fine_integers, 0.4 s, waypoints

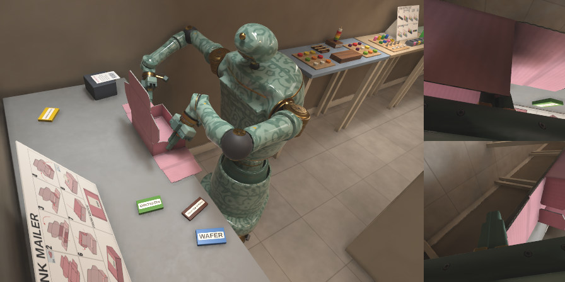R 429 -352 839, 29 72 -63, -3 66 75, 0. L 499 13 892, 59 0 -81, 0 100 -1, 2. Base. Camera 845 703 1636, -47 -58 -67, -84 53 13
42903,-35157,83908,1369,26074,11773,0,49853,1280,89195,-86,25162,-62,234,0,0,0

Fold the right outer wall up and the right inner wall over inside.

45735,-33009,90374,1399,25624,12011,29,49793,1261,88850,-98,25229,-91,27,8,-1,-1
